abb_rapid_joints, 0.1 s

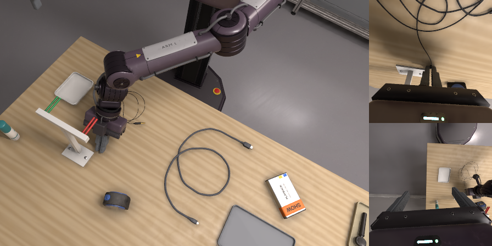R joints -21 143 21 89 -79 48 114, 482 -386 321, 0 0 -100, 0 100 0, 110. L joints 81 -15 -105 39 -56 -23 143, 666 -105 18, 55 0 -83, -1 100 0, 5. Torso joints 681. Camera 874 133 823, -44 -3 -90, -35 92 14
T_ROB_R: MoveAbsJ [-21.5,142.9,21.5,88.9,-79.4,48.1,114.3], vmax, fine, tool0;
T_ROB_R: g_MoveTo 110.0;
T_ROB_L: MoveAbsJ [81.4,-15.2,-104.9,38.7,-55.7,-23.1,142.9], vmax, fine, tool0;
T_ROB_L: g_MoveTo 4.7;
Set_torso [681.2];

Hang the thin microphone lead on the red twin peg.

T_ROB_R: MoveAbsJ [-21.3,142.9,21.5,89.1,-79.5,48.1,114.4], vmax, fine, tool0;
T_ROB_L: MoveAbsJ [84.2,-10.6,-103.1,48.8,-58.0,-26.7,146.7], vmax, fine, tool0;
T_ROB_L: g_MoveTo 6.3;
